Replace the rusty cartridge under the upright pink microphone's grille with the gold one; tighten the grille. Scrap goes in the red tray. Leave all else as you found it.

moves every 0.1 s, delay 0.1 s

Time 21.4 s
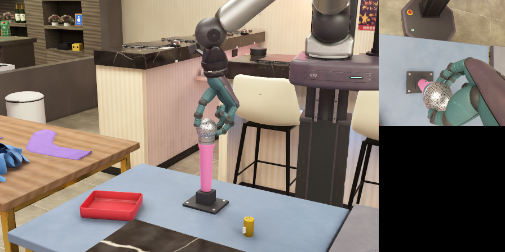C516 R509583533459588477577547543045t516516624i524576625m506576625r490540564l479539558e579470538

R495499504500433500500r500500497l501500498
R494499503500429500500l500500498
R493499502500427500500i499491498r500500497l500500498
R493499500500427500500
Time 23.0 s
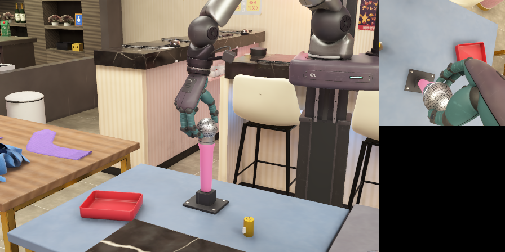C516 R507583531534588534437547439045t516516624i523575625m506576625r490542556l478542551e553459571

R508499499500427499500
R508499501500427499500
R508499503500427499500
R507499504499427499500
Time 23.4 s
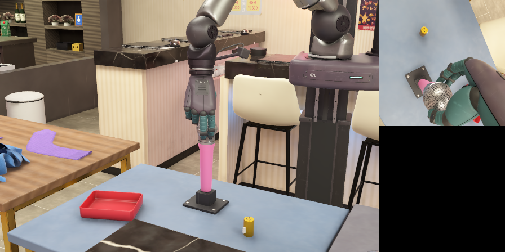C516 R508583531496588548507548413045t516516624i523575625m506576625r490542556l478542551e545463580

R506499506499427499500
R505499507500427499500
R504499507500427500500
R502499507500427500500
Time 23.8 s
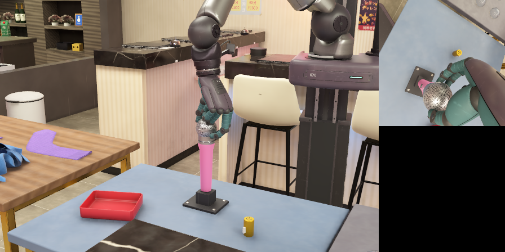C516 R509583532461588527572547449045t516516624i523575625m506576625r490542556l478542551e539466587

R501499507500427500500t499518497i500492499r500501500e488510517
R499499508500427500500
R498499507500428500500
R497499506501434500500
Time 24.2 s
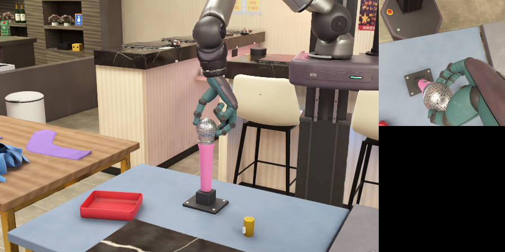C516 R509583533454588487585547523045t515516624i524576625m506576625r490542556l478542551e535469593

R497499504501443500500
R498499503501456500500
R498499502500469500500e494507511
R500499501500482500500
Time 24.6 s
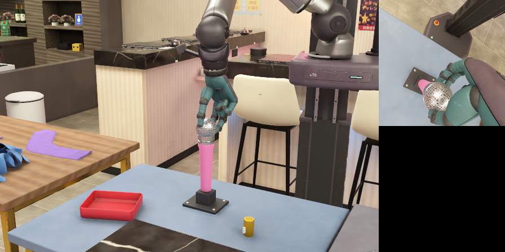C516 R508583533474588461549547574045t515516624i524575625m506576625r490543556l478542551e533471597

hold
hold
hold
hold
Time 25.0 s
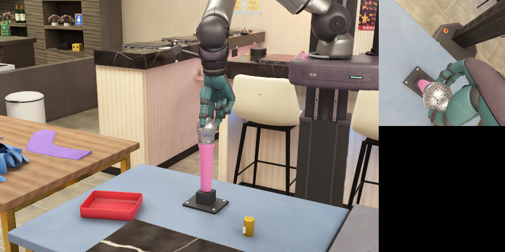C516 R508583533481588457537547580045t515516624i524575625m506576625r490543556l478542551e532473599

Rt501517497r500501500
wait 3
R502499500500504500500t501509499i499496500m500495499
R502499500500509500500t499500500i500499500m500499500
R503499500500521500500t500498500i500502500m500502500
R504500499500533500500t500496500i500504500m500504500
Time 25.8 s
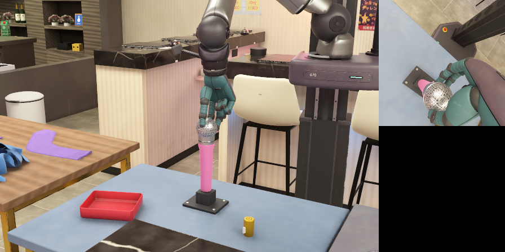C516 R508583533479588458540547579046t515515624i524576626m506576625r490543556l478542551e532472599

R505500498500549501500t501495500i500507500m500506500r500499502l500499501
R505500496500561501500t501496500m500505500r500498506l501497503
R504499495500568501500t500499500r500499504l501498505e506495488
R504498495499570500500m500501500r500497504
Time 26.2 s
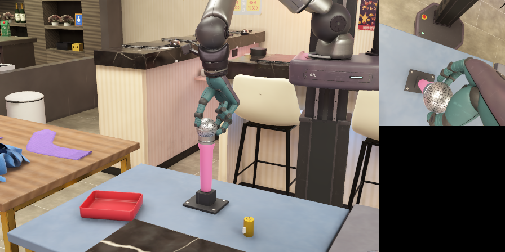C516 R509583533461588474573547549057t515510624i524582626m506582625r490542558l478540552e534471595

R502499495499570500500t500501500i499500500r500498504l500500502
R501499494499571500500l500500502
R499499494500571500500
R498499495500571500500r500500502l500500502
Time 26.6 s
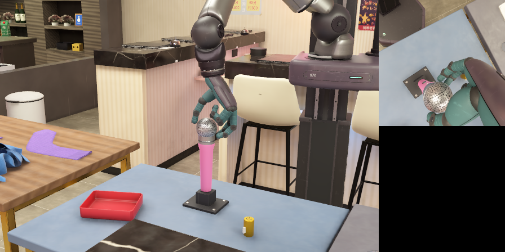C516 R509583532454588512585547478057t515510624i524583626m506583625r490539564l478539556e536469590

R496499496500570500500r500501502
R495499497500570501500l500500502
R495499498500571501500
R495499499500571501500l501500501
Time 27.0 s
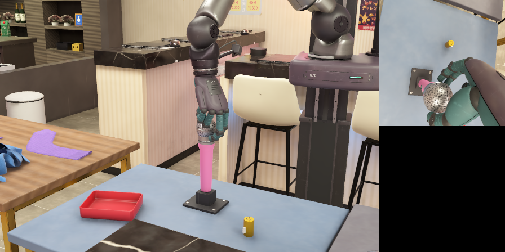C516 R508583531479588543540548422057t515511624i523583626m506583625r490540566l478539558e541465584

R495499501499571501500
R494499502499570501500
R495499504499570501500
R495499505500571500500
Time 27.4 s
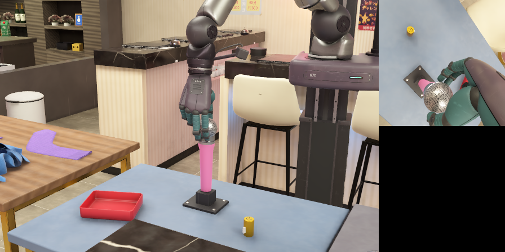C516 R508583531518588544466548419057t515511624i523583626m506583625r490540566l479539559e548461576

R496499506500571500500
R498500506500571500500
R499499507500570501500
R500499507500570501500e526501470
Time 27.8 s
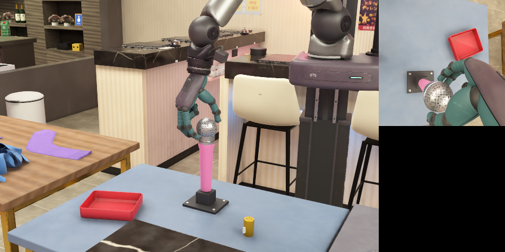C516 R507583532545588515417548472057t515511624i523583626m506583625r490540566l479539559e557459566

R502499507500571500500e525503471
R503500507500570500500e524505472
R504500506501564500500e522507474
R504500505501555500500
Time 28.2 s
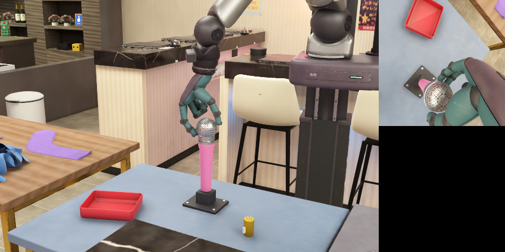C516 R507583532541588476424548544057t515511624i523583626m506583625r490540566l479539559e566459556

R503499503501542500500
R502499503500530500500
R501499502500517500500
hold
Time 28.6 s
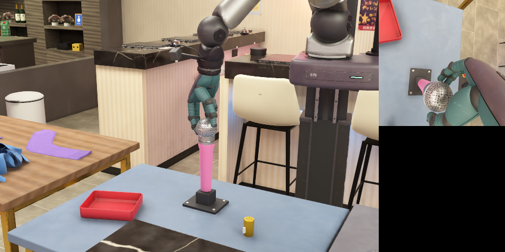C516 R508583533522588459459547578057t515511624i523583626m506583625r490540566l479539559e571461550

hold
hold
hold
hold
R501500500500498500500t500506500i500495500m500495500
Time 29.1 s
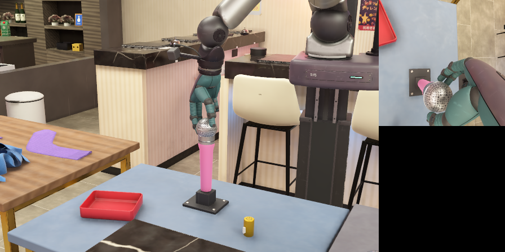C516 R508583533519588457464547581057t515511624i523583626m506583625r490540566l479539559e571462550

R501500500500497500500
Ri500495500m500495500
R501499501500498500500t500504500i500495500m500495500
R500499501500497500500t500502500i500499500m500499500
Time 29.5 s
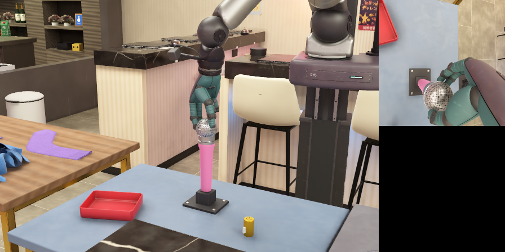C516 R508583533521588458462547580048t515515624i523578626m506578625r490540566l479539559e571462550

R500499501500495500500t501509499i500496499m500496499r500500498l500500499
R499499500500488500500t501516498i500494499m500494498r500500497l500500497
R499499500499479500500t501517497i499492499m500492498
R498499499499466500500t501518497i499490499m500491498r500500497l501500497
